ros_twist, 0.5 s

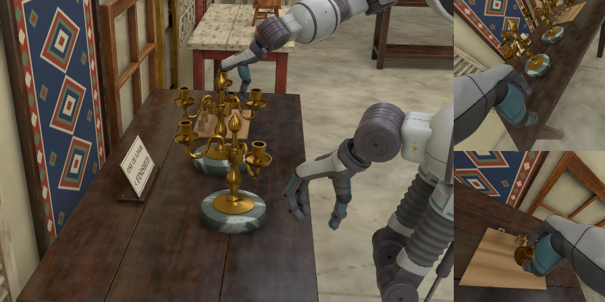R 592 -375 111, 7 0 -100, 97 -23 6, 33, tips 20 31 153, 29 92 155, 5 77 153. L 312 407 137, -1 0 -100, -88 47 1, 50, tips 21 -23 153, 30 -93 154, 6 -93 154. Camera 371 1400 741, 12 -90 -43, -99 -14 1

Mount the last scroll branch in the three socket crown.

right_twist: {linear: {x: 0.001, y: 0.000, z: -0.001}, angular: {x: 0.00, y: 0.00, z: 0.00}}
right_gripper: {position: 0.035}
right_thumb: {thumb_x: -0.001, thumb_y: 0.010, thumb_z: 0.001}
right_index: {index_x: 0.000, index_y: -0.010, index_z: 0.000}
right_middle: {middle_x: -0.001, middle_y: -0.003, middle_z: 0.001}
left_twist: {linear: {x: 0.000, y: 0.000, z: 0.000}, angular: {x: 0.00, y: 0.00, z: 0.00}}
left_gripper: {position: 0.050}
left_thumb: {thumb_x: 0.000, thumb_y: 0.000, thumb_z: 0.000}
left_index: {index_x: 0.000, index_y: 0.000, index_z: 0.000}
left_middle: {middle_x: 0.000, middle_y: 0.000, middle_z: 0.000}
